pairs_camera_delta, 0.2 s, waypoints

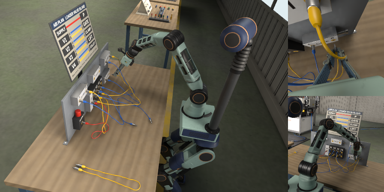R -205 -170 1643, -57 61 55, 15 -58 80, 12. Base. Camera 955, 11 -80 -59

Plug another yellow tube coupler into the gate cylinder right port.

position x=+0 y=+0 z=-1 rotation rx=-0.1 ry=-0.1 rz=+0.0 grip=-12 | base forward=+0 left=+0 turn_left=+0.0
